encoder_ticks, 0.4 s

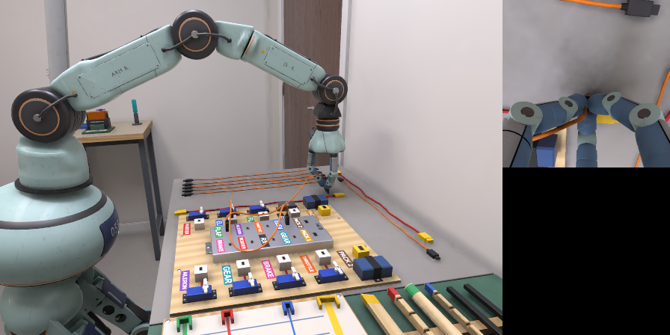R joints 2 52 59 1 61 23, 636 -20 35, 0 0 -100, 91 -42 0, 2, tips 0 -8 145, 7 6 146, -9 6 147. Torso joints 270. Base. Camera 302 -831 367, 15 94 -31, 98 -17 -4
2069,2636,2719,2054,2744,2307,2,0,-8,145,7,6,146,-9,6,147,270,0,0,2048

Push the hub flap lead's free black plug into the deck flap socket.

2064,2629,2731,2053,2739,2314,0,0,-1,142,-3,-2,139,-8,5,147,270,0,0,2048
